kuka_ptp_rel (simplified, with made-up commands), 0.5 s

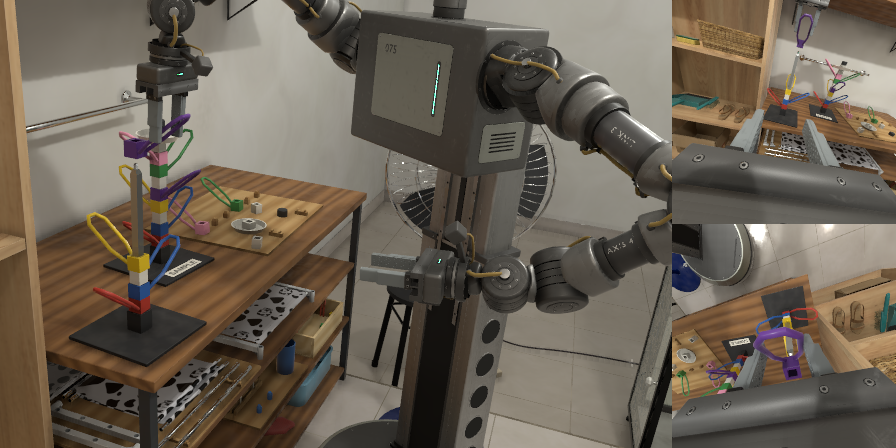R joints 125 5 -126 82 -66 36 -136, 584 -114 422, 3 -5 -100, 87 50 0, 48. L joints 40 76 -103 128 32 14 -137, 379 236 267, 57 -82 -8, -82 -57 0, 54. Torso joints 828. Base. Camera 1026 981 703, -57 -75 -35, -81 58 8

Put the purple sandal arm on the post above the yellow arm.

R: PTP_REL {A1 -5.21, A2 0.57, A3 -0.29, A4 1.80, A5 2.61, A6 -5.86, A7 2.39}
R: GRIP(38.0)
L: PTP_REL {A1 0.02, A2 -0.01, A3 0.01, A4 -0.06, A5 -0.01, A6 0.03, A7 0.07}
